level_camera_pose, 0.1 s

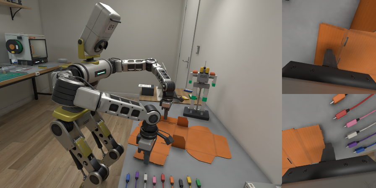R 52 469 532, 0 100 0, -32 0 -95, 0. L 188 471 930, 0 100 0, -32 0 -95, 0. Base. Camera 488, 2 33 95, 100 -6 0
R513617383500600500468500405000 L547618483500600500468500405000 B500500500

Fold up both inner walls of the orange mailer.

R514619385500600500468500405000 L547621483500600500468500405000
